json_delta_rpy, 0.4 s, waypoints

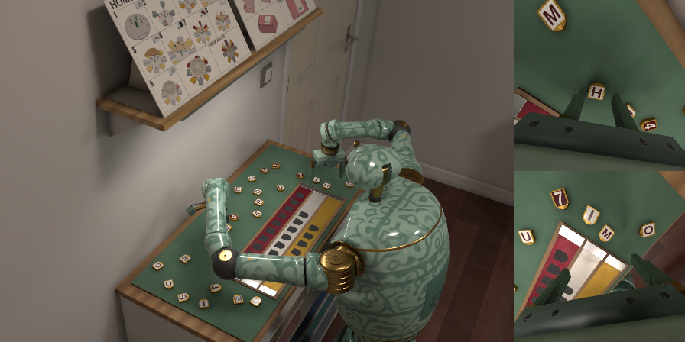R 429 -280 98, -1 0 -100, -61 -80 1, 110. L 595 183 40, 0 1 -100, 58 -81 0, 46. Base. Camera -316 1269 1407, 45 -65 -61, -81 -59 3

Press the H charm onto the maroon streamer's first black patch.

{"right": {"position": {"x": 0.0, "y": 0.2, "z": -0.1}}, "left": {"position": {"x": -3.7, "y": 4.2, "z": -22.5}, "rotation": {"roll": -0.1, "pitch": 0.1, "yaw": -0.1}}, "base": {"forward": 0.0, "left": -0.1, "turn_left": 0.0}}
